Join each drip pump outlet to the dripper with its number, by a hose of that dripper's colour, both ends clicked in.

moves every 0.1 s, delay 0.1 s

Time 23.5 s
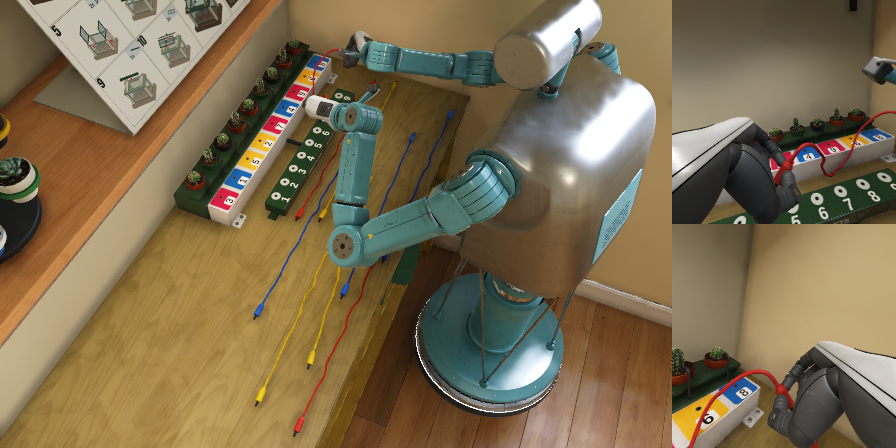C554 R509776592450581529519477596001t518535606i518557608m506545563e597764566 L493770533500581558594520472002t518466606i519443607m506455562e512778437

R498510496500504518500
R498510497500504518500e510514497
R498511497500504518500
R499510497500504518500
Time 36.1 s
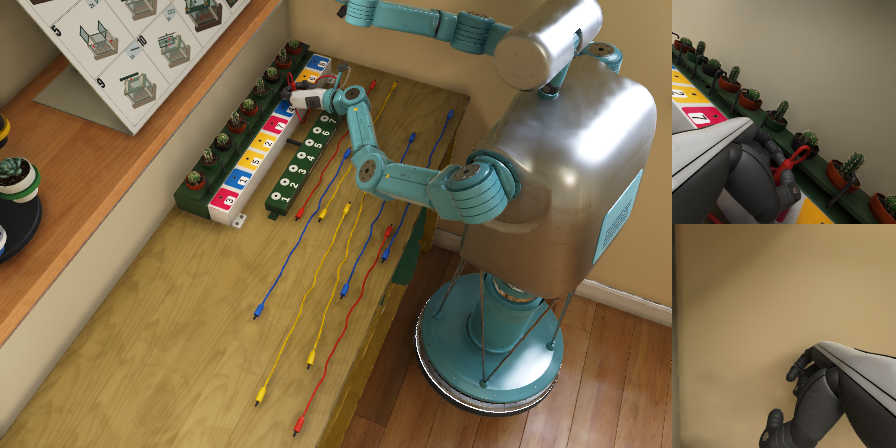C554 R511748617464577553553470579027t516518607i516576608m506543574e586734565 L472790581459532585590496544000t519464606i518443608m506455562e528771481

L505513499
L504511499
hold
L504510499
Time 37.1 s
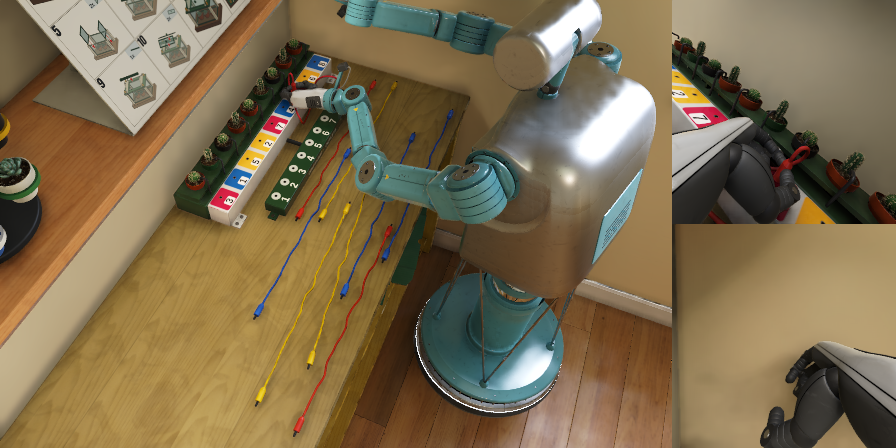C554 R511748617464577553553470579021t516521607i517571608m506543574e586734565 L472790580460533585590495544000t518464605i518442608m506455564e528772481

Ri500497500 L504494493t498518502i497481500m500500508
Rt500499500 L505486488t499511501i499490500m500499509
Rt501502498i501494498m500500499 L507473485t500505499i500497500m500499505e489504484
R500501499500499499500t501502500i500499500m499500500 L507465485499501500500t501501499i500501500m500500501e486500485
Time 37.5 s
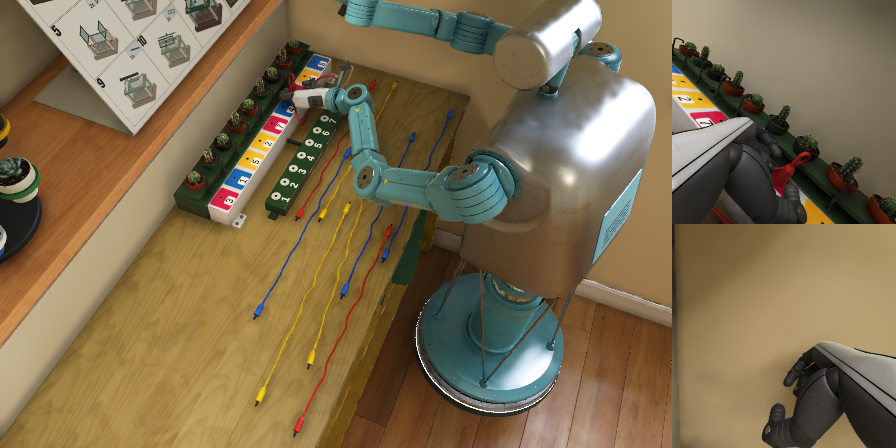C554 R511748617464577553553470579016t516524607i517566608m506543574e586734565 L474787578460533585589495544027t515482607i516423607m506457574e526774477

R501504495500496493500t500503499i500499499m500501500e503498505 L505465487493503501500e485494488
R502508490500492487500t501508498i501494498m500500498e506499509 L502470488486505502500e483490491
R502508488500489485500t501503500i500502500m500500501 L498476485483506503500m500500499e482488489
R502509488500489485500t500501501m500500501 L494481481483507503500e481488485
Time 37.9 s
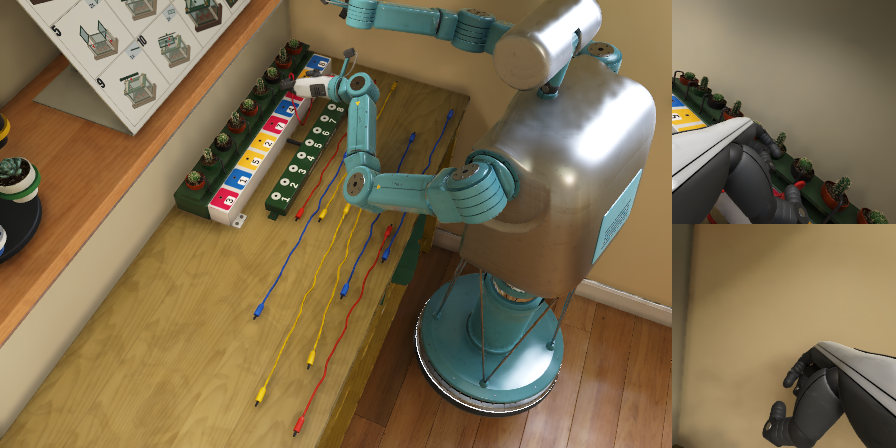C554 R511750615469580551545465582011t517527606i518563607m506544573e587734567 L476773572462541583591500541027t516483606i516424607m506457575e520772472

R502509488501489484500 L491486477483507502500e480488482
R502509487500489484500 L489490475482507502500
R502509487500489484500 L488493475482507503500
R502509488500489485500 L488494474483507503500
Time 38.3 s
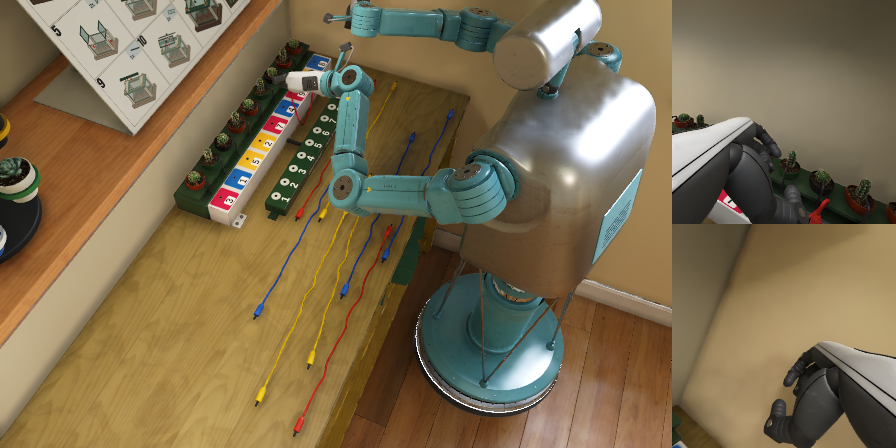C554 R512754609480586547521457588011t517528607i518566607m506544574e589735570 L473767562468560573595514530027t516483606i516424607m506456574e511767465

R501509488500489485500 L488495474483506502500
R501509487500489484500 L487495474482506502500
R502509487501490484500 L487495475482507502500e485483482
R502508488501490485500 L487495474483507503500
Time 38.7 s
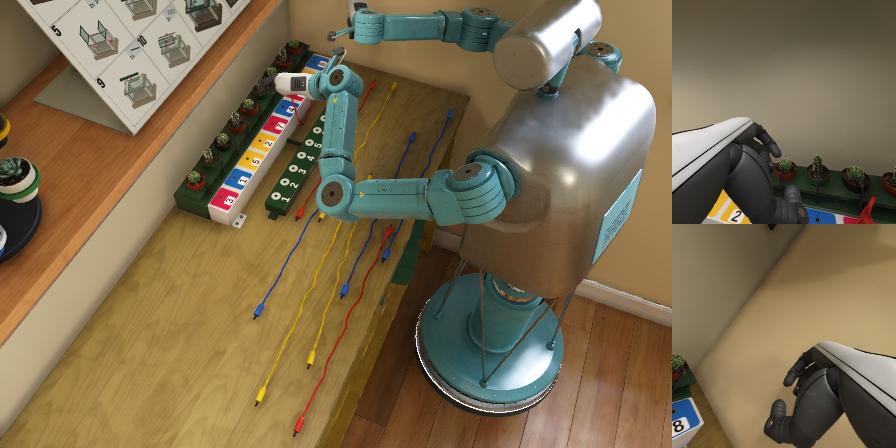C554 R513757603493589545496455589012t517528607i518566607m506544574e590736571 L467765550472576559596524515027t516483606i516424607m506456574e505762457

R501508488500489485500 L488495474483507503500
R501509488500489485500 L488495474482506502500
R501509487500489484500 L488495475482506502500
R501509487500489484500 L488495475483507502500
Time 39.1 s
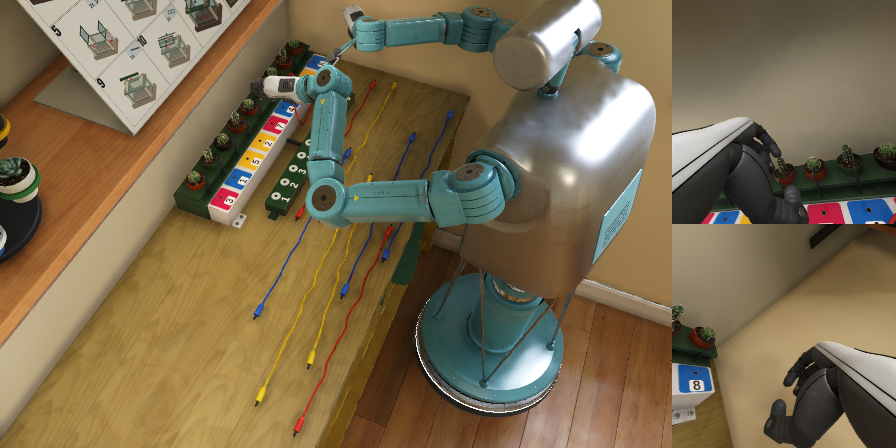C554 R515761598506589546472458586012t517528607i518566607m506544574e590736571 L462764538473588540595530498027t516483606i516424607m506456574e499755449

R501509487500489485500 L488495475483507502500
R502508487500489485500 L488494475482507503500
R502509487500490485500 L488495475482506503500e494483486
R501509487500490485500 L488496474483506502500
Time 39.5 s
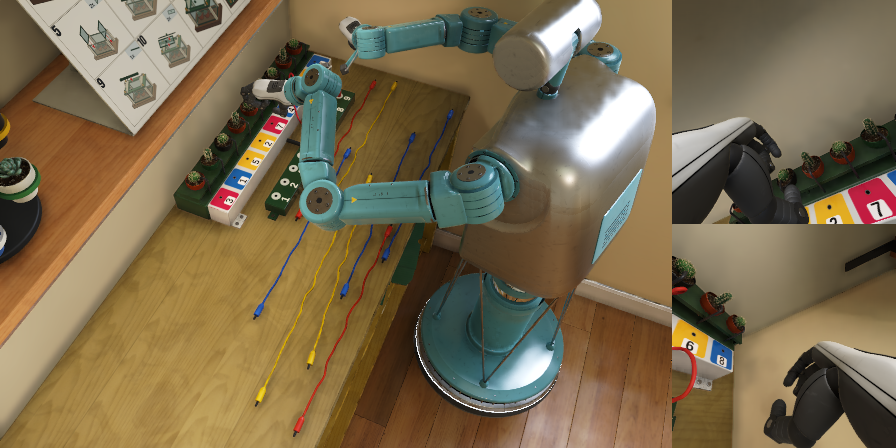C554 R516765593519586548449467579012t517528607i518566607m506544574e590736571 L457761526472594519593531480027t516483606i516424607m506456574e496749443

R501509487500489484500 L487495474483506502500
R501509487500489484500 L488495475482507503500
R501509488500489485500 L488495476482507503500
R501509487500489485500 L488495475483507502500
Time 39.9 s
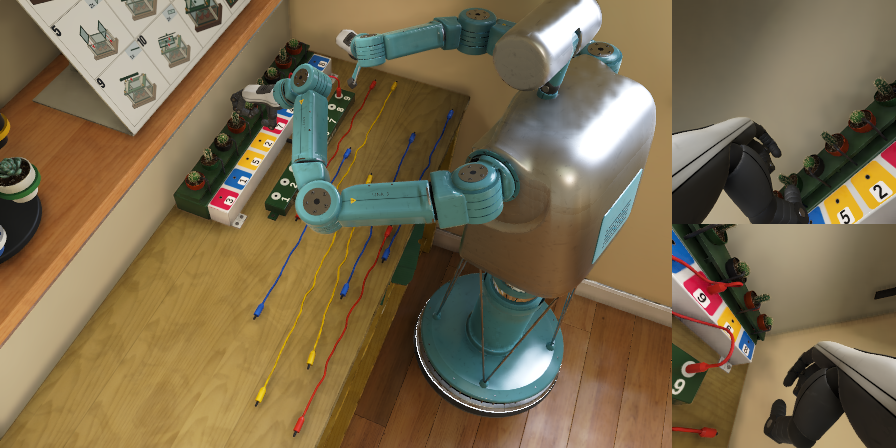C554 R517768587530580552431481569012t517528607i518566607m506544574e588736569 L451760515469595496589528464027t516483606i516424607m506456574e494743438

R502509487501489485500 L488495474483506502500
R502508488501490486500 L488495474483506503500
R501505493500494491500 L488496475482507503500
L488495476482507502500
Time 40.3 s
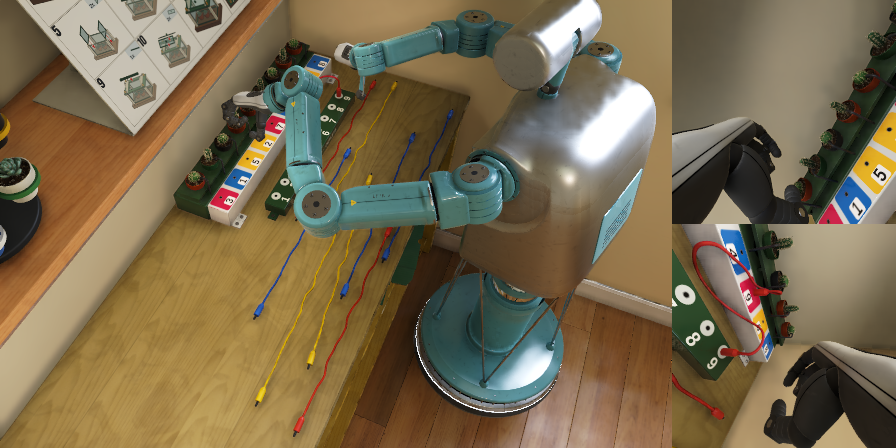C554 R518772582538572558418497557012t517528607i518566607m506544574e587736567 L445757503463590476584520449027t516483606i516424607m506456574e494739432

L488495475483506502500
L489496475483506503500
L489495475483507503500
L489496476484506502500
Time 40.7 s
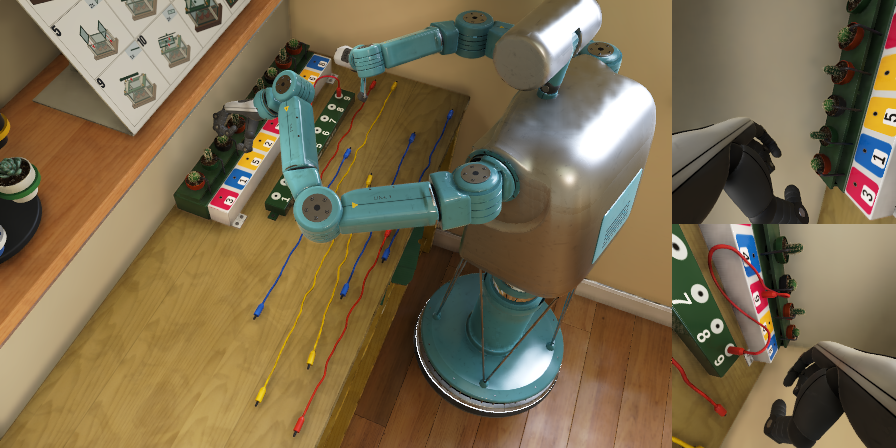C554 R518772581539571559417500556012t517528607i518566607m506544574e587736566 L440755491456579457577508437027t516483606i516424607m506456574e493736427

L493497485490504501500e500492493
Re499496500 L497499495
R500500500
hold
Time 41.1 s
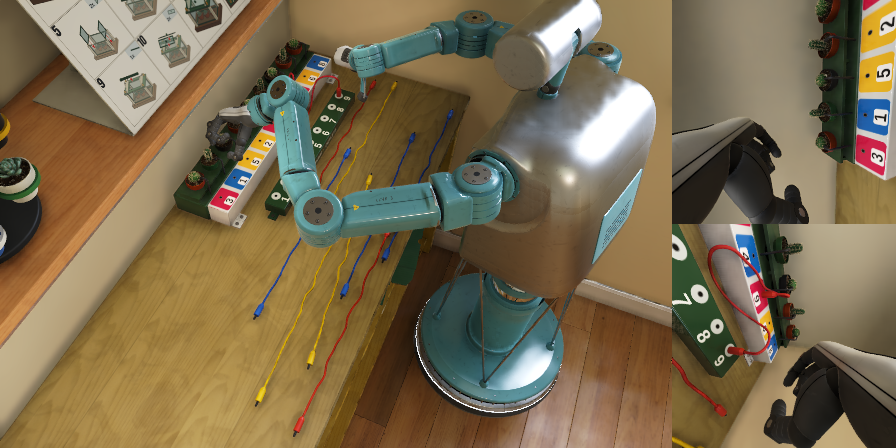C554 R518772581539571559417500556012t517528607i518566607m506544574e586736566 L436753484452571449573500431027t516483606i516424607m506456574e494733424

hold
hold
B497500504
B490499517
B481497535
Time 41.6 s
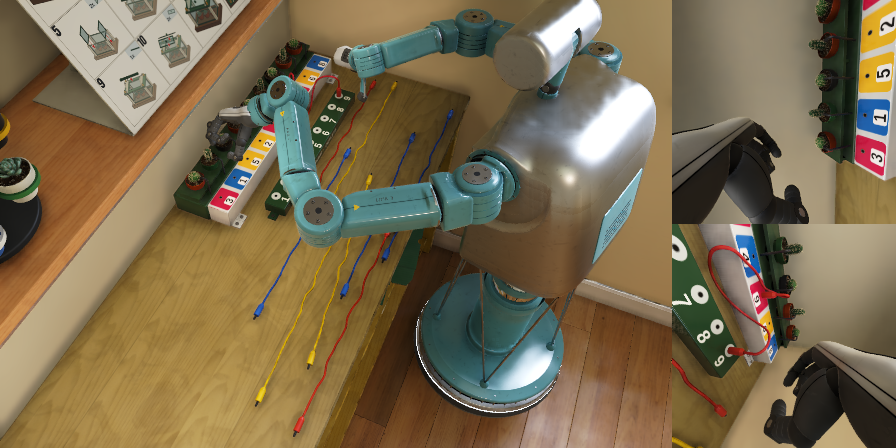C554 R517773581539571559417500555012t517528607i518566607m506544574e586735566 L437753484452571448573500432027t516483606i516424607m506456574e494733423

B474495550
B468493559
B466493562
B468493560
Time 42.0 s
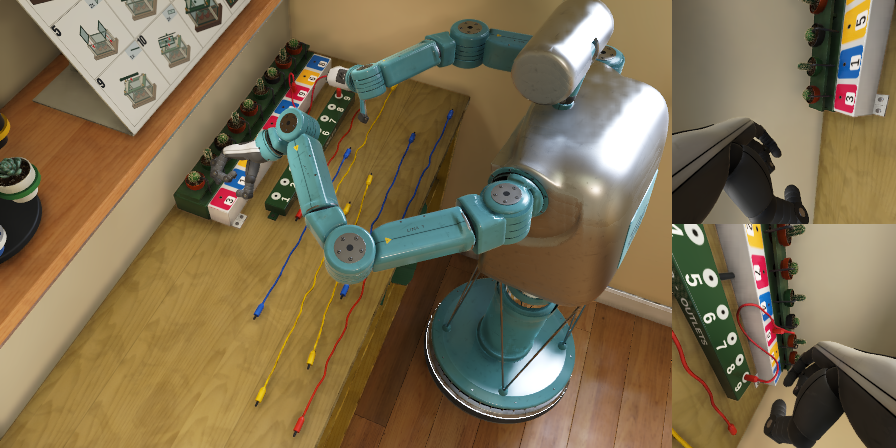C554 R511772558531571564410500543012t517528607i518566607m506544574e582735554 L445753451460571442582500443027t516483606i516424607m506456574e511733399

B472494552
L499501501499500500500 B479496538
B489498521
hold
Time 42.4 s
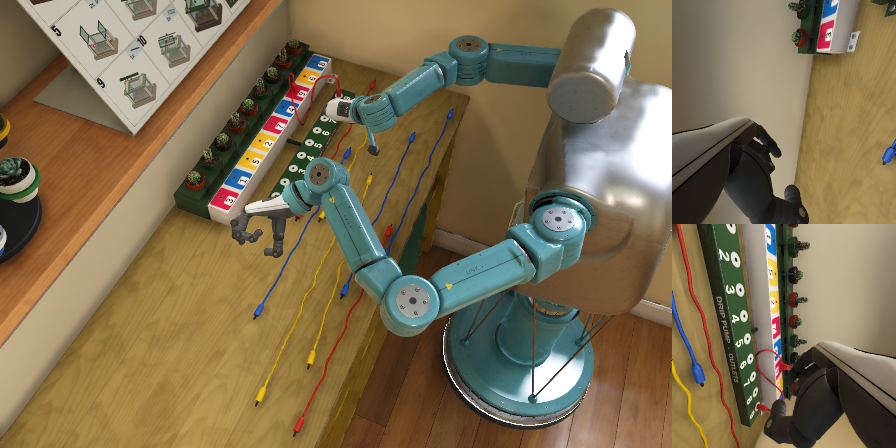C554 R509772533520571568404500528012t517528607i518566607m506544574e579735539 L461753416469571437590500457027t516483606i516424607m506456574e534733375

hold
L500500501
hold
hold
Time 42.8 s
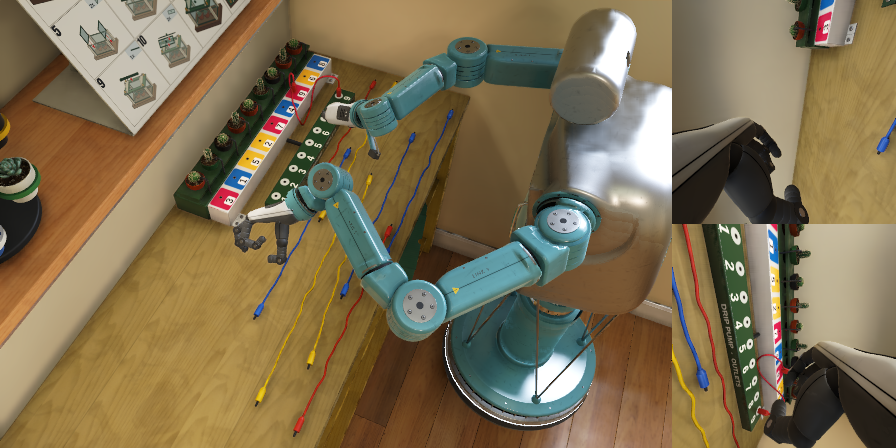C554 R509773532519571568404500527012t517528607i518566607m506544574e579735539 L462753414470571436591500458027t516483606i516424607m506456574e535733374

hold
R500517500500503500500 L498516500t500498500i500502500
R501534500500506500500 L497532500t501492500i501508500
R500545499500507500500 L495544500t500494500i500502500
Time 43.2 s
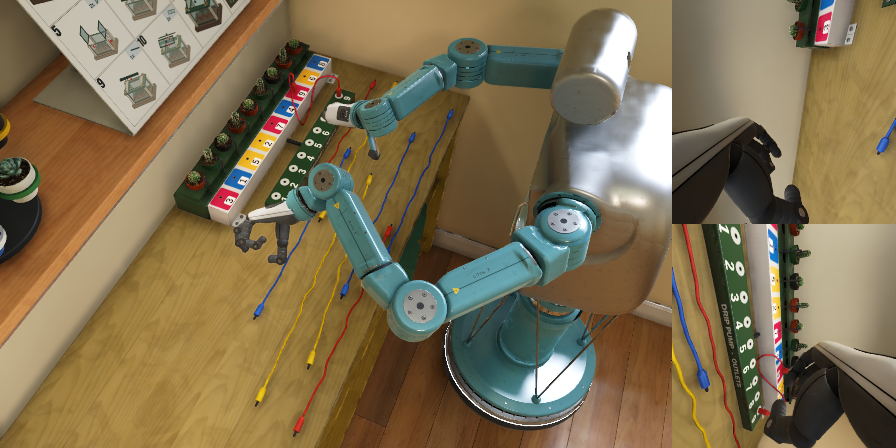C554 R509775531520571568404500529012t517528607i518566607m506544574e579737538 L462755414470571436591500458027t516482606i516424607m506456574e535734374

R500546499500507500500 L494547501t500492498i501507498m500500498
R501542500500506500500 L495548501t500499500i500503500m501500500
R500533500500505500500 L495548501i500504500m500500501
R500519500500503500500 L496547501t501500501i500503501m500500501e501515505
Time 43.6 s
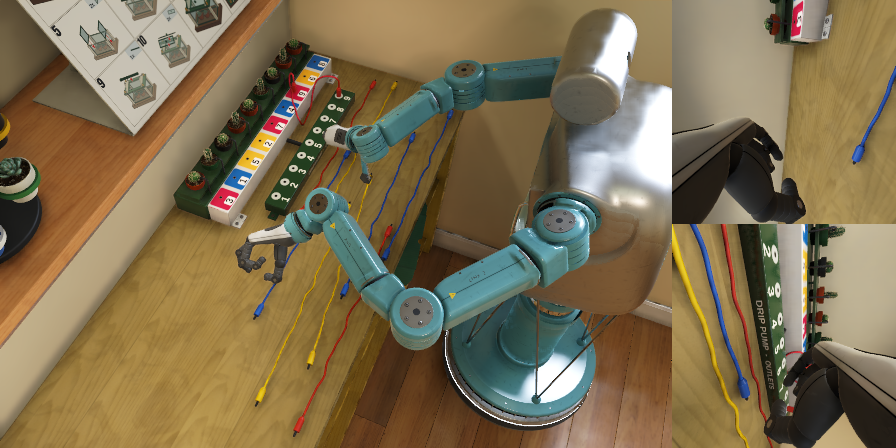C554 R509794531527571565408500538012t517528607i518566607m506544574e579747530 L460775414470571436591500458015t516474606i517431606m506456573e536742375

L496545500t500498500e501513505
L497538500t500498500i500501500
L499531501t501492497i502508497m500500498
L500518500t500499500i500501500m499500500
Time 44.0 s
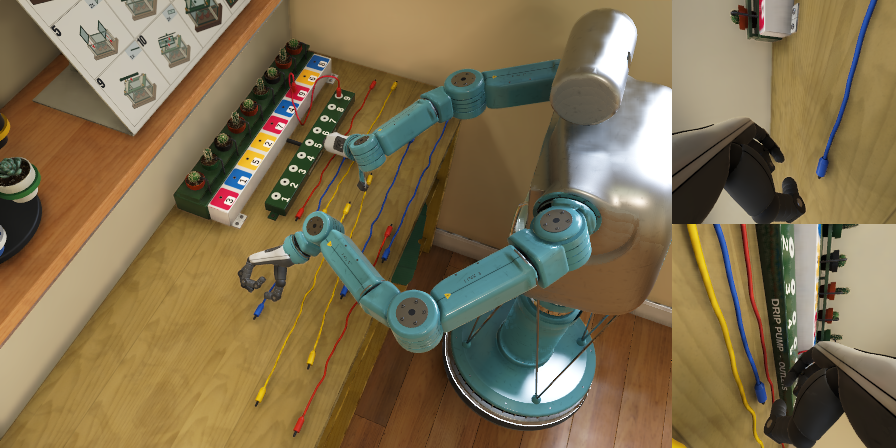C554 R510799531529571564409500541012t517528607i518566607m506544574e579749527 L458794415470571436591500458014t517474606i517434607m506456574e537749377

Lt500496499i500504499m500500499
Lt500502502i499497502m500500501
Lt500501501
hold
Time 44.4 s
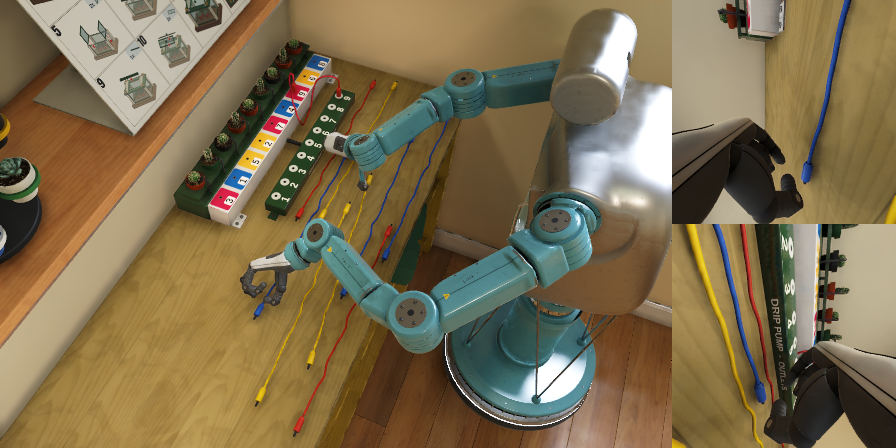C554 R510799531529571564409500541012t517528607i518566607m506544574e579749527 L458799415470571436591500458009t517470606i518436607m506457574e537751378

Lt500501500
L499500501i500499500
hold
hold
L500499500
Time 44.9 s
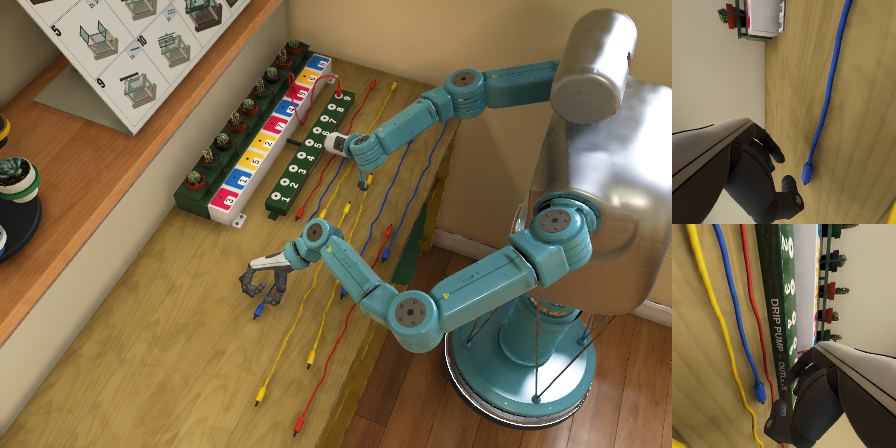C554 R510799531529571564409500541012t517528607i518566607m506544574e579749527 L458799415470571436591500458011t517472606i518434608m506457574e537751378

hold
hold
R502509501 L499511495500498500500
R505517502 L498521491500497500500
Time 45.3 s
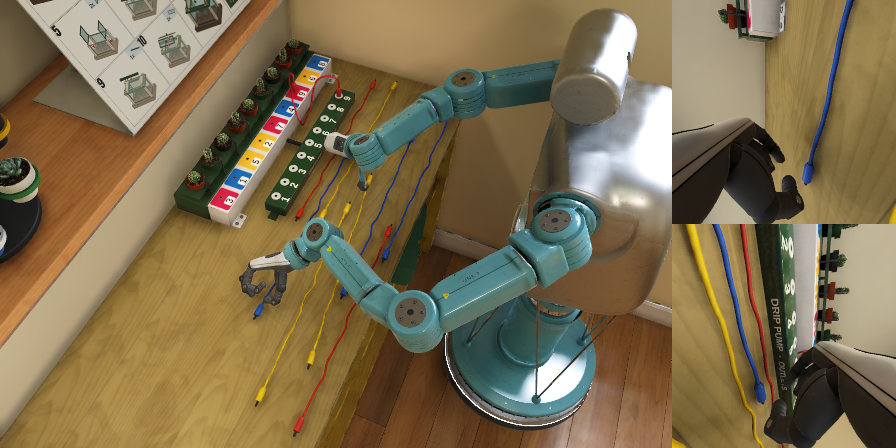C554 R510799531529571564409500541012t517528607i518566607m506544574e579749527 L458799415470571436591500458011t517472606i518434608m506457574e537751378

R504518502 L498523494500498500500
R502515501 L499517498
R506509497500505500500 L500510500
R513504493500512500500
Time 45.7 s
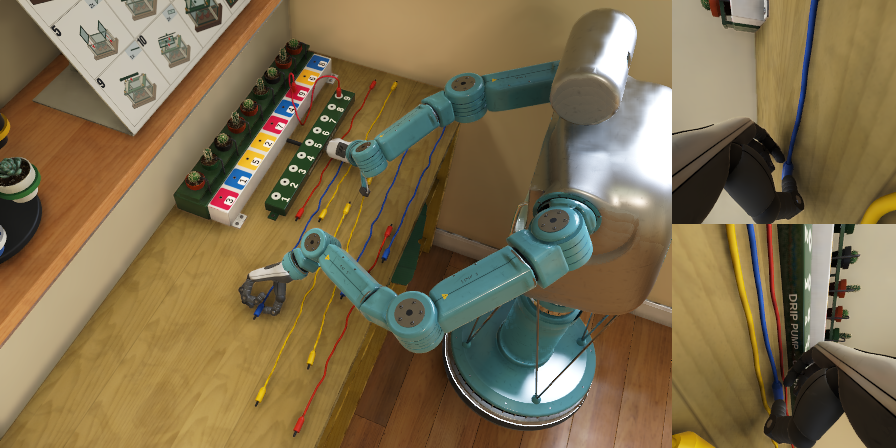C554 R511805532529571564409500541012t517528607i518566607m506544574e580753527 L457807412472571435592500461011t517472606i518434608m506457574e538754379

R515501490500514500500
R514501491500513500500
R507504496500509500500t501499500
R499506500
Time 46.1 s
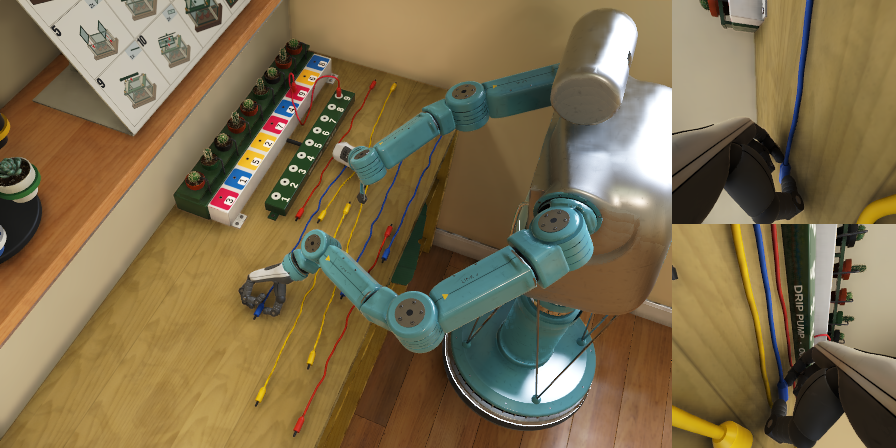C554 R517806528540571558418500557011t517529606i518566607m506544574e580754520 L457807412472571435592500461011t517472606i517434608m506457574e538754380

Lt501500500
Rt504499501
hold
Rt505499501
